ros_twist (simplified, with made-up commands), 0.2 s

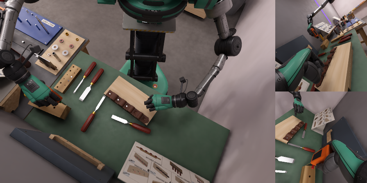R 473 -400 1062, 1 4 -100, 66 75 3, 35, tips 10 19 124, 22 68 128, 3 70 130, -12 50 121, -28 53 109. L 440 15 928, 3 -50 -86, -6 86 -50, 0, tips 21 -44 81, 18 -48 125, 6 -44 74, -10 -40 66, -22 -39 60. Base. Camera 663 -55 1732, -33 2 -94, -5 100 4

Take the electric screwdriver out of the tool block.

right_twist: {linear: {x: 0.044, y: -0.199, z: -0.014}, angular: {x: 0.00, y: 0.00, z: 0.00}}
right_gripper: {position: 0.020}
right_thumb: {thumb_x: 0.000, thumb_y: 0.000, thumb_z: 0.000}
right_index: {index_x: 0.000, index_y: 0.000, index_z: 0.000}
right_middle: {middle_x: 0.000, middle_y: 0.000, middle_z: 0.000}
right_ring: {ring_x: 0.000, ring_y: 0.000, ring_z: 0.000}
right_little: {little_x: 0.000, little_y: 0.000, little_z: 0.000}
left_twist: {linear: {x: 0.000, y: 0.000, z: 0.000}, angular: {x: 0.00, y: 0.00, z: 0.00}}
left_gripper: {position: 0.000}
left_thumb: {thumb_x: 0.000, thumb_y: 0.000, thumb_z: 0.000}
left_index: {index_x: 0.000, index_y: 0.000, index_z: 0.000}
left_middle: {middle_x: 0.000, middle_y: 0.000, middle_z: 0.000}
left_ring: {ring_x: 0.000, ring_y: 0.000, ring_z: 0.000}
left_little: {little_x: 0.000, little_y: 0.000, little_z: 0.000}
cmd_vel: {linear: {x: 0.000, y: 0.000}, angular: {z: 0.00}}
